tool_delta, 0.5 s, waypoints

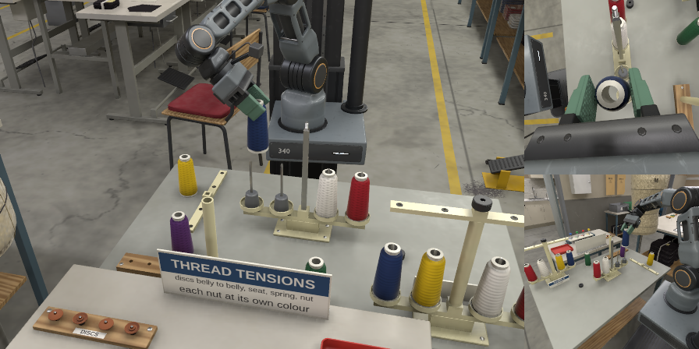R -16 460 1015, 70 70 -13, -18 0 -98, 42. Camera 1566, -1 53 85, 100 2 0

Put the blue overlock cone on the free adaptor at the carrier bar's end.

R474509502496500504496
